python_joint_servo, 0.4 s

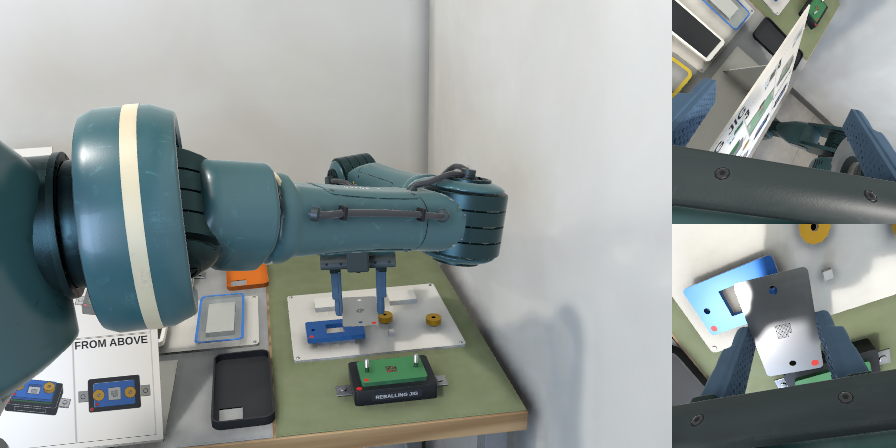R joints 44 72 -52 89 -103 84 25, 428 -473 922, -1 -1 -100, -20 -98 1, 53. L joints 73 33 -45 102 -72 87 5, 426 35 1212, -11 -73 -68, -87 -26 41, 110. Torso joints 464. Base. Camera -497 -271 1435, 91 -17 -37, -20 -98 -4
right.servo_j([0.774, 1.262, -0.914, 1.555, -1.798, 1.463, 0.435])
right.gripper.move(0.053)
left.servo_j([1.277, 0.574, -0.786, 1.776, -1.255, 1.521, 0.081])
left.gripper.move(0.110)
torso.move(0.464)
base.move(0.000, 0.000, 0.000)

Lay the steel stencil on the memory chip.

right.servo_j([0.657, 1.422, -0.899, 1.701, -1.719, 1.367, 0.999])
right.gripper.move(0.043)
